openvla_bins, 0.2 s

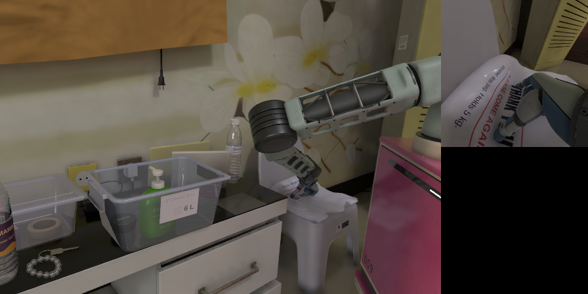R 341 196 1366, -31 72 62, 84 -10 54, 61, tips 13 -11 103, 13 89 104, 5 37 63, -9 33 56, -18 32 50. Camera 809, 4 -97 -25

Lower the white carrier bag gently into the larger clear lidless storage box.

128 132 129 128 128 128 192 128 128 128 128 128 128 128 128 128 128 128 128 128 128 128
